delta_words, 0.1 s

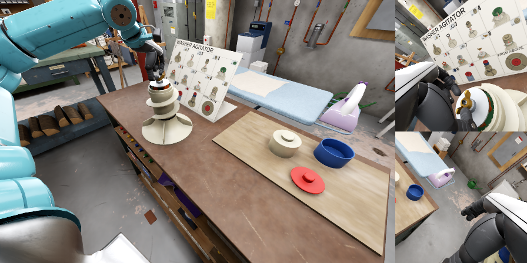R 464 6 -45, 0 100 0, 54 0 84, 96, tips 15 -12 123, 21 106 124, 4 106 125. L -136 206 504, 0 100 -1, -19 -1 -98, 15, tips 18 -26 107, 18 -68 108, 7 -43 74. Base. Head 33 42. Camera 427, 0 67 74, 100 0 0

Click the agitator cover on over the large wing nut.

R right 0 L up 11 near 1 ccw 25 close 1t500500500i500499500m500500500 B500500500 E499500
